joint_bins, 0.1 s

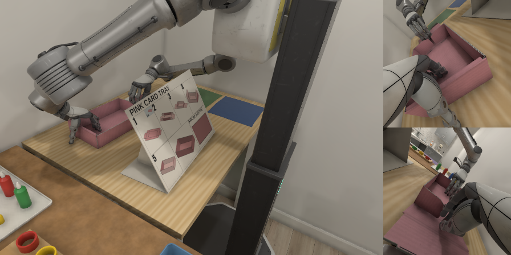R joints 21 17 -23 57 -91 65 82, 546 -46 48, 2 38 -93, 5 93 38, 8, tips 16 38 135, 25 62 135, 7 63 136, -11 63 131. L joints 38 44 -61 74 102 -52 -80, 571 251 17, 1 -2 -100, 5 100 -2, 104, tips 9 10 133, 25 -112 135, 7 -112 136, -11 -113 132. Torso joints 941. Base. Camera -196 785 630, 40 -74 -54, -86 -51 7

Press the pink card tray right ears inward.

128 126 126 129 127 126 130 22 128 128 128 128 128 128 128 128 128 128 128 128 128 128 128 128 128 128 128 255 128 128 128 128 128 128 128 128 128 128 128 128 128 128 128 128
